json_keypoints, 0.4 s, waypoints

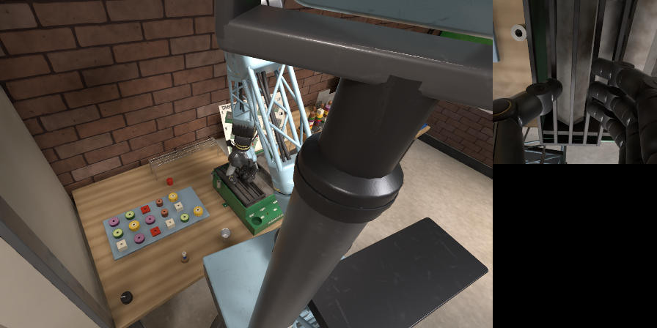R 552 -59 147, 0 -1 -100, 20 -98 1, 32, tips 0 -28 175, 30 28 178, 0 28 178, -30 28 178. Base. Camera -126 310 947, 63 -37 -68, -43 -90 9
{"arm": {"points": [551.9, -58.6, 266.7, 547.0, -33.9, 146.5, 557.3, -84.7, 146.8], "thumb": [0.0, -27.6, 175.4], "index": [30.3, 27.5, 178.4], "middle": [0.0, 27.6, 178.2], "ring": [-30.3, 27.7, 178.0]}, "base": [0.0, 0.0, 0.000]}

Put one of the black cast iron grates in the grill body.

{"arm": {"points": [550.5, -59.2, 265.9, 547.1, -41.6, 145.8, 554.5, -78.1, 146.0], "thumb": [0.0, -6.8, 167.4], "index": [30.3, 15.8, 175.0], "middle": [0.0, 15.7, 174.2], "ring": [-30.3, 16.9, 174.9]}}
